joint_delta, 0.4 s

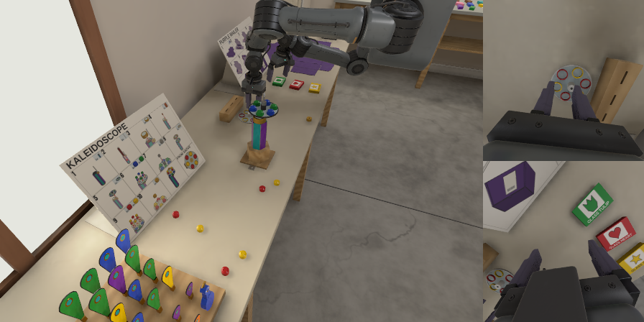R joints 9 11 -20 108 17 -107 38, 479 -205 93, 16 -10 -98, -56 -83 -1, 94. L joints 93 12 -124 84 -57 7 71, 501 79 75, -1 0 -100, 100 -3 -1, 36. Torso joints 467. Base. Camera 106 1159 778, 29 -68 -67, -92 -38 -1

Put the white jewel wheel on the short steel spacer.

R500499500500500500500500 L452442492384512518479500 B500500500
